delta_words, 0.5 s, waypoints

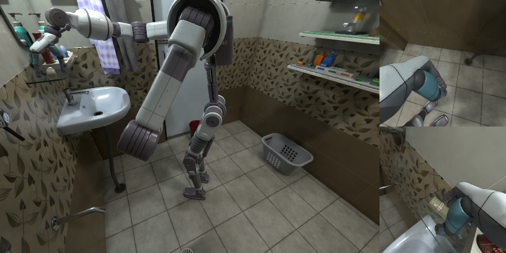R -696 242 812, 3 100 -3, -63 -1 -78, 71, tips 21 19 153, 30 126 155, 6 96 154. L -284 777 842, 4 83 55, 43 -51 74, 0, tips 20 -48 153, 25 -64 155, 9 -55 85. Base. Camera 1417, 0 59 81, 100 -1 0

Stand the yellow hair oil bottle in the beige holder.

R down 1 tipaway 0 close 6t500502500i500500500m500492500 L right 0t501498499i500502499
